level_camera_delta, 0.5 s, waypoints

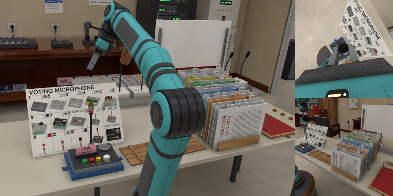R -205 322 1141, -44 90 -3, -7 0 100, 29. Base. Camera 737, 2 37 93, 100 -7 0

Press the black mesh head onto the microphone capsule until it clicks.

R511602467500500499490 B500500500
